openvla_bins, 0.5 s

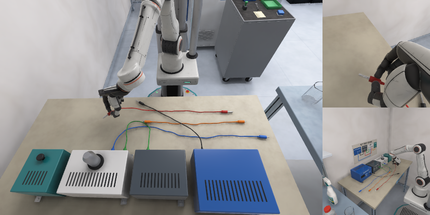R -253 33 775, -15 83 54, -65 -49 58, 0, tips 24 51 154, 26 80 156, 10 64 90, -14 60 80, -31 59 73. Base. Camera 1564, -6 -58 -81

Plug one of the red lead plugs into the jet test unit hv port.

118 166 108 119 99 65 0 128 128 128 128 128 128 128 128 128 128 128 128 128 128 128 128 128 128
